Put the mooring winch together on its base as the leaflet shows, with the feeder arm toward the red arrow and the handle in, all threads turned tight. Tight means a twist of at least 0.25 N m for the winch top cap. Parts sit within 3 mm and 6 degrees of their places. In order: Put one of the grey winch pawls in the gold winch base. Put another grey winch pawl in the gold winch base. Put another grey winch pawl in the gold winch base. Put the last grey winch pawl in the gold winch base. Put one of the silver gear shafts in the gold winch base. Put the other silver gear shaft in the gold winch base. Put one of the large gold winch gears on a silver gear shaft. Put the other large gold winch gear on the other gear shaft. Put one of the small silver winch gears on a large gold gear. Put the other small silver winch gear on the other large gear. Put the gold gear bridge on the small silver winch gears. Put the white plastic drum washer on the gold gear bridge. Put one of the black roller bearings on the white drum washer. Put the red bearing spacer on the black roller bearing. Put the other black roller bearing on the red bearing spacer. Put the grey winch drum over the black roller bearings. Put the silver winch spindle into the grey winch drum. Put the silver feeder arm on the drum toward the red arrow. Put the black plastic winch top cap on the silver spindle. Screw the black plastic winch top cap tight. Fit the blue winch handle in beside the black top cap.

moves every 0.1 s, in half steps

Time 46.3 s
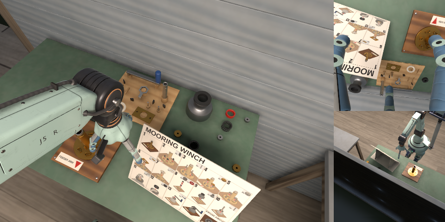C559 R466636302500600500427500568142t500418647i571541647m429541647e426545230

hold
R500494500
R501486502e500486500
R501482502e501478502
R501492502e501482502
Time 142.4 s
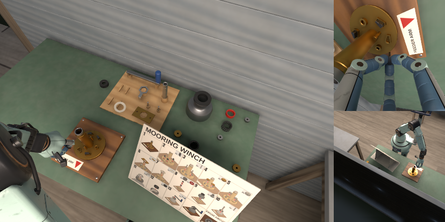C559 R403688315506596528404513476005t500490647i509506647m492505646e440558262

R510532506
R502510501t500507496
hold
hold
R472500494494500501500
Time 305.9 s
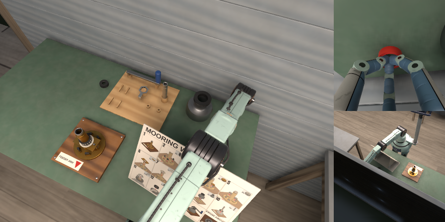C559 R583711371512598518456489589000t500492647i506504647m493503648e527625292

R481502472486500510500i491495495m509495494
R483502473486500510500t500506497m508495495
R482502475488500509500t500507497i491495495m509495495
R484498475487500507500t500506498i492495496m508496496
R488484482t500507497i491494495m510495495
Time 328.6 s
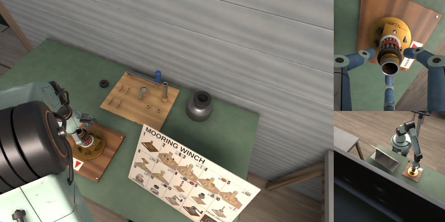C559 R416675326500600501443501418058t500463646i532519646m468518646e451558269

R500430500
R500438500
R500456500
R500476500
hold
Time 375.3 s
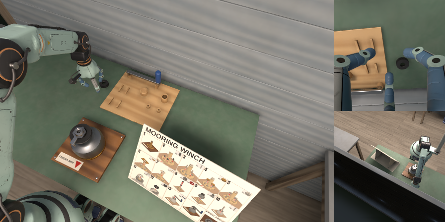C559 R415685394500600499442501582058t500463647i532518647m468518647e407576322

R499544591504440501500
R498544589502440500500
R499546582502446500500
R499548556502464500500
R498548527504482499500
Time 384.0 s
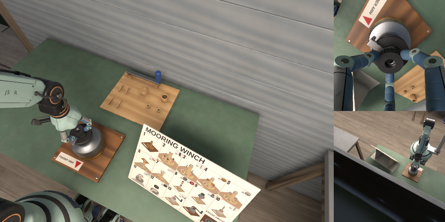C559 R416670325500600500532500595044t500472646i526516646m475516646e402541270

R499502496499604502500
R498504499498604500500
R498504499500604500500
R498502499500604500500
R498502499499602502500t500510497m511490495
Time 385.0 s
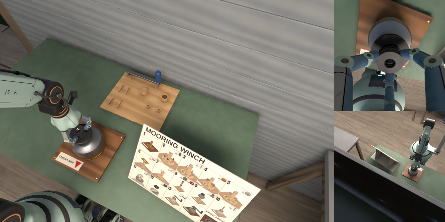C559 R416670325500600500576500435043t500471646i527514646m475515646e402541270

R500502500500604500500
R500502500500602500500
R500502500500598500500
R500502500500562500500
hold
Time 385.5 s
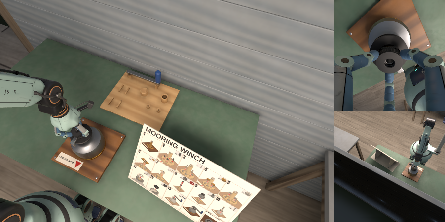C559 R416670325501600500502500400043t500471646i527514646m475515646e402541270

hold
Ri485493495m511490496
Rt500509497i489495496m508493497
Rt500503499i496498499m503498499
Rt500499500i501500500m500501500
Rt500497500i503501500m498502500
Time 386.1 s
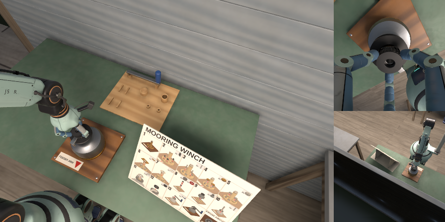C559 R416670325501600500501500400045t500470646i527515646m474515646e402541270

Rt500496500i504502500m497502500
R500502500
Ri502501500
Rt500499500m498501500
R500500500500494500500t500499500i500501500
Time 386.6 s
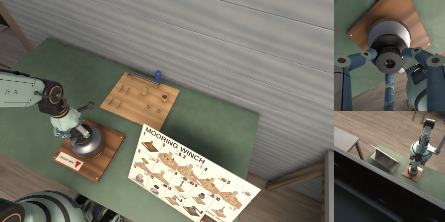C559 R416671325501600500501500400053t500466646i531517646m471517646e402541271

R500500500500454500500
R500498498500412500500
R501498498500394500500
R501500498498394500500
R500500500498392500500
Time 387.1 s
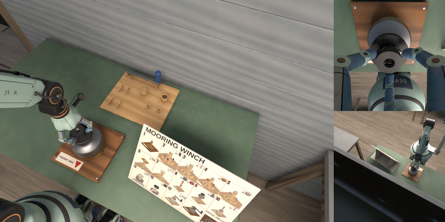C559 R416670325500600500569500427055t500465647i531518646m470518646e402541270

R500498500500390500500
R500498500500392500500
R500500500500392500500
R500502500500392500500
R502500500500392500500
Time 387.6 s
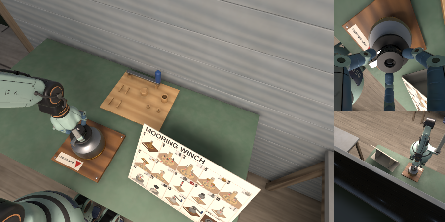C559 R416670325500600500597500523055t500465647i531518646m470518646e402541270

R500500500500392500500
R500500500500392500500
R500500500500392500500
R500500500500392498500
R500500500500390498500
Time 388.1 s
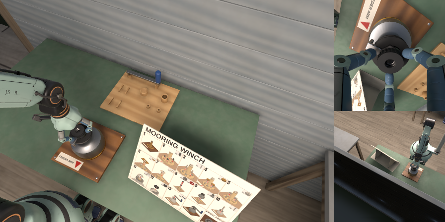C559 R416670325500600500530500595055t500465647i531518646m470518646e402541270

R500500500500392500500
R500500500500394500500
R500500500500392500500
R500500500500390500500
R500500500500392498500
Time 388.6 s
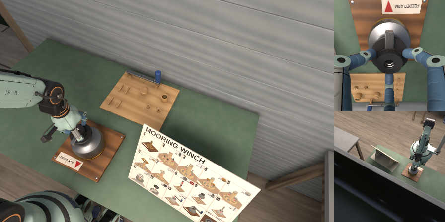C559 R416670325499600500433500574055t500465647i531518646m470518646e402541270

R500500500500392498500
R500500500500392500500
R500500500500392500500
R500500500500394500500
R500500500500392500500
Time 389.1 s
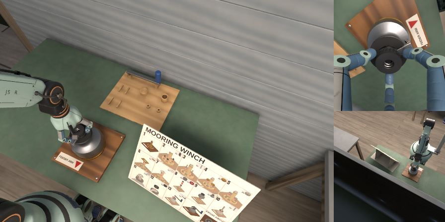C559 R416670325500600500402500481055t500465647i531518646m470518646e402541270

R500500500500390500500
R500500500501392498500
R500500500501398498500
R500500500500438500500
hold
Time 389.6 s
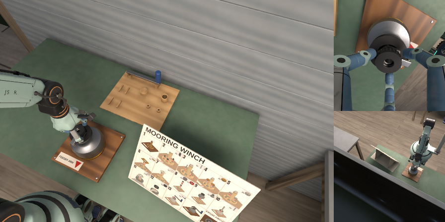C559 R416670325500600500454500411055t500465647i531518646m470518646e402541270

hold
R500500500500500500500
hold
Rt500505500i496498500m503498500
hold
Rt500505500i496498500m503498501
Rt500499500i496498500m503498501
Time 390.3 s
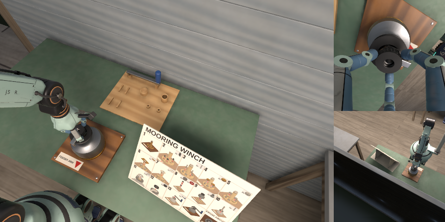C559 R416670325500600500455500411048t500468647i527516646m472516646e402541270

Ri496498500m503498500
Ri499499500m501500500
Rt500508498i494496498m507496497
Rt500514496i487492494m515492494
R500500500500508500500t500518494i481489491m520489491
R500500500500546500500
R500500498500586500500
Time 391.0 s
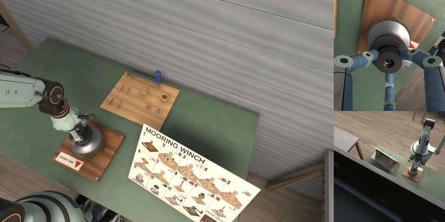C559 R416670325500600500442500418043t500470646i525514646m475515646e402541270

R500500498500606500500i481490492m518488492
R501500498500610500500
R501500498500610502500
R501500498500610502500
R501500498498608500500
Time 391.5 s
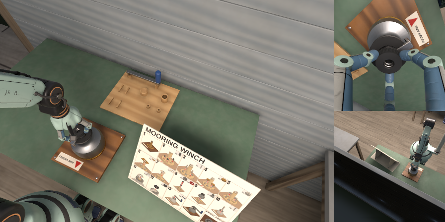C559 R416670325500600501400500507043t500470646i525515646m474515646e402541270

R500500498498610500500
R500500498500610500500
R501500498500610502500
R501500498500610502500
R501500498500610500500
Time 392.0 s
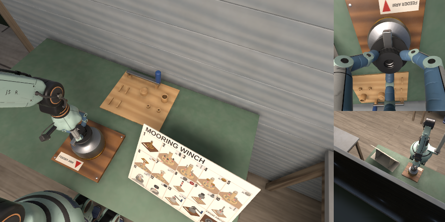C559 R416671325500600500457500590043t500471646i525515646m475516646e402541270

R500500498500608500500
R500500498500608502500t500514495i481490492
R501500498500610502500
R500500498498610500500
R500500498498610500500
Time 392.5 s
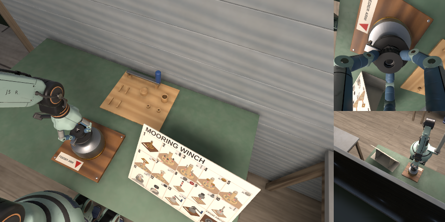C559 R416671325500600500555500583043t500471646i525515646m475516646e403541271

R500500498500610500500i480490491
R499500496500608500500
R499500496500608502500
R500500498500608502500
R500500498500610500500
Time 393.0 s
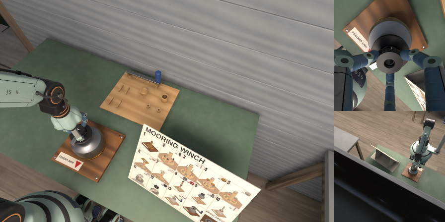C559 R416671325499600500600501495043t500471646i525515646m475516646e403541271

R500500498500610500500
R500500498500608500500
R500500498500610500500
R500500498500608500500
R500500498500610500500
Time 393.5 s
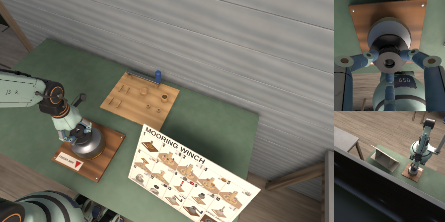C559 R416671325500600500546500411043t500470646i525515646m475516646e403541271

R500500498500602500500i479492491
R500500498500564500500
R500500498500522500500
hold
hold
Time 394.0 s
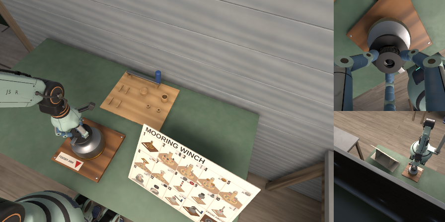C559 R416671325500600500498500400043t500470646i525515646m475515646e403541271

Rt500507498i489496497m510494497
Rt500501500i499500500m501500500
Rt500498500i502501500m498501500
Rt500496500i503502500m496502500
Ri503502500
hold
Ri502501500
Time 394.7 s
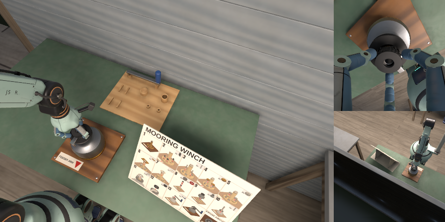C559 R416671325500600500498500400052t500465647i529517646m471517647e402541271

Rm499500500
R500498500500476500500i502501500
R500498500500432500500m499500500
R500498500500402500500
R500500500500390500500
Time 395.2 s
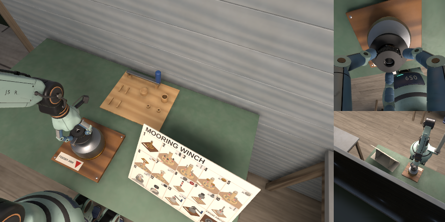C559 R416670325500600500551500414055t500465647i531518647m470517647e402541270

R500500500500388500500t500499500
R500498500500392500500
R500498500500392500500
R500500500500392500500
R500500500500390500500
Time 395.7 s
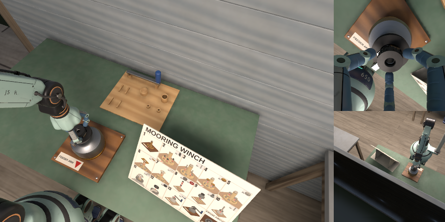C559 R416670325500600500600500500055t500464647i531518647m470517647e402541270

R500500500500392500500
R502500500500390500500
R502500500500390500500
R500500500500390498500
R500500500500392498500
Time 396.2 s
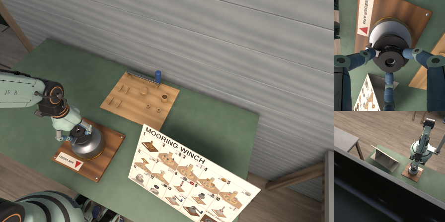C559 R416670325500600500550500586055t500464647i531518647m470517647e402541270

R500500500500392500500
R500500500500390500500
R500500500500392500500
R500500500500390500500
R500500500500392498500
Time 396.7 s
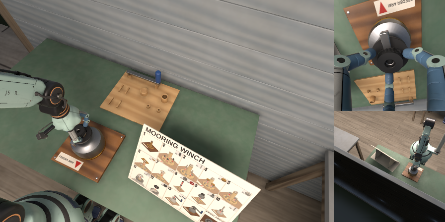C559 R416670325500600500451500587055t500464647i531518647m470517647e402541270

R500500500500392498500
R500500500500390500500
R500500500500392500500
R500500500500390500500
R500500500500390498500
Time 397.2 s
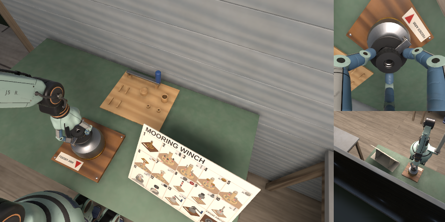C559 R416670325500600500400500501055t500464647i531518647m470517647e402541270

R500500500500392498500
R500500500500392500500
R500500500500390500500
R500500500500392500500
R500500500500416500500
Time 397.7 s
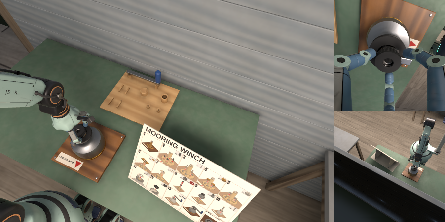C559 R416670325500600500446500416055t500464647i531518647m470517647e402541270

R500500500500462500500
hold
hold
Rt500505500i496497500m504498500
hold
Rt500505500m504498500
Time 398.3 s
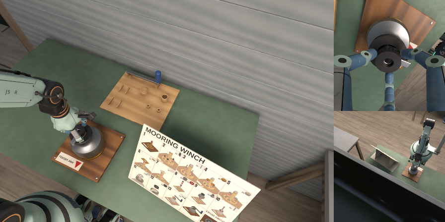C559 R416670325500600500454500411050t500467647i528516647m472516647e402541270

Rt500499500i496498500m504498500
Rt500499500i496498500m500499500
Ri496498500
Rt500504499i497499499m504498499
Rt500510497i491495496m512494496
Rt500516495i484491493m519490492
Rt500517494i482489491m521488490
R500500500500506500500m520488491
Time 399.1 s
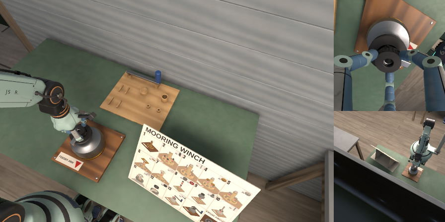C559 R416670325500600500454500411044t500468646i524514646m475515646e402541270

R500500500500544500500
R500500500500588500500m518487491
R500500500500606500500
R500500500500610500500
R502500500500610500500
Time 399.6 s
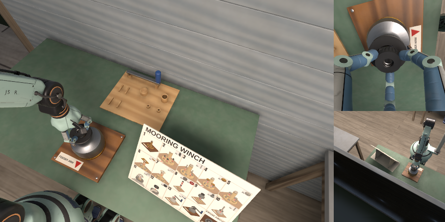C559 R416670325500600500405500467043t500469646i524514646m475516646e402541270

R502500500500608500500
R502500500500610500500
R502500500500610502500
R501500498500610502500
R503500497500608500500
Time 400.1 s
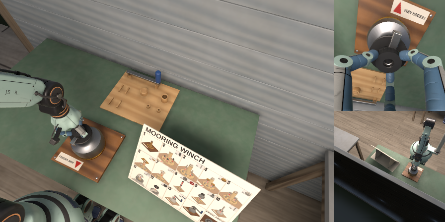C559 R416671325500600501424499565043t500469646i524514646m475516646e402541270

R503500497498608500500
R501500498498610500500t500514495i481489491m517484491
R501500496500608500500
R501500496500608500500
R501500496500610502500
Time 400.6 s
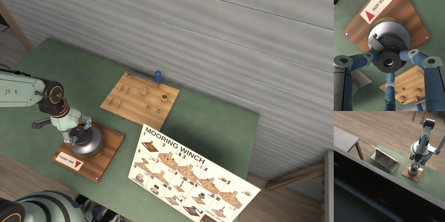C559 R416671326500600500517500599043t500470646i524515646m475517646e402541271

R501500496500610502500
R501500496500610500500
R501500494498610500500
R499500494500610502500
R499500494500608502500
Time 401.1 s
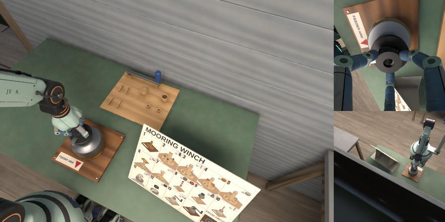C559 R416671326500600500594500535043t500470646i524515646m475516646e403541271

R499500494498608500500
R499500496498610500500
R497500497500610500500
R497500497500610500500
R497500497500610502500
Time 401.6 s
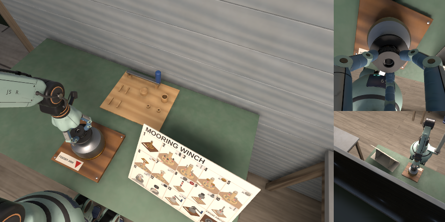C559 R416671325500600500578500437043t500469646i524514646m476516646e403541271

R497500497500610502500
R498500499500610500500m516484491
R498500499500600500500
R498498499500564500500
R498498500500522500500
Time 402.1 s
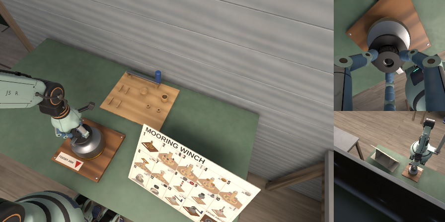C559 R416671325500600500500500400043t500468646i524514646m475515646e402541270

Ri482491492m517485492
hold
Rt500512496i486493494m513489494
Rt500504499i495497498m504496498
R498500500t500499500i501500500m499500500
Rt500497500i503501500m497501500
Rt500497500i503501500m497501500
hold
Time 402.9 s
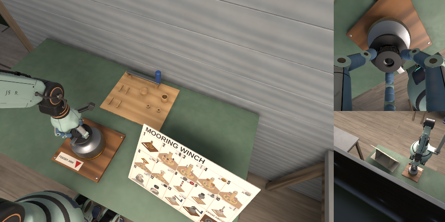C559 R416671325500600500498500400051t500465646i528516646m472517646e402541270

hold
Rt500501500
R500500500500494500500t500501500i502501500m499501500
R500500500500458500500t500499500i502502500m498501500
R500500500500418500500t500499500
R500500500500400500500i502501500
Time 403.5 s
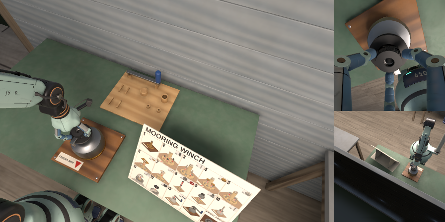C559 R416671325500600500530500404054t500465646i529517646m470518646e402541270

R500500500500398500500
R500500500500398498500
R500500500500398498500
R500500500500400500500
R500500500500400500500
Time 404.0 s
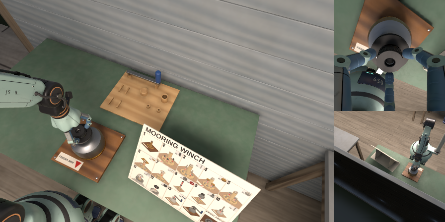C559 R416671325500600500596500470055t500465646i531517646m469518646e402541270

R502500500500398500500
R500500500500398500500
R500500500500400500500
R500500500500400500500
R500500500500398498500
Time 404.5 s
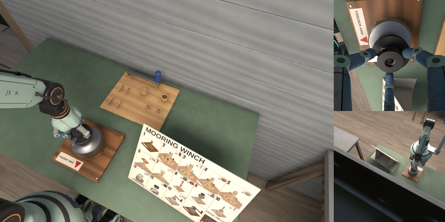C559 R416671325500600500578500562055t500465646i531517646m469518646e403541270

R500500500500398498500
R500500500500398500500
R500500500500406500500
R500500500500442500500
hold
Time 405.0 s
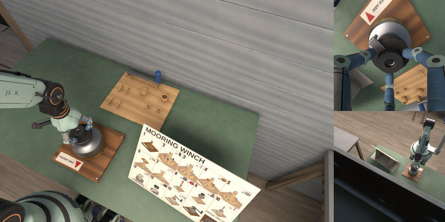C559 R416671325500600500507500600055t500465646i531517646m469518646e403541270

hold
R500500500500500500500
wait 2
Rt500505500i496498500m504498500
hold
Rm504498500
